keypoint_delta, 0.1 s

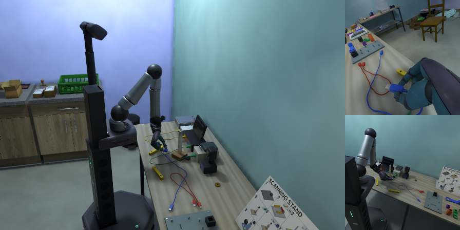R -29 976 1529, 63 61 -48, -60 0 -80, 3, tips 16 34 124, 16 60 125, 7 45 63, -10 43 56, -22 42 51. Base. Camera 1096, 1 43 90, 100 -2 0

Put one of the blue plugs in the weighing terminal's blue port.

R500500543513501531525501534t501514495i502486495m500499500r500499500l500500500 B500500500
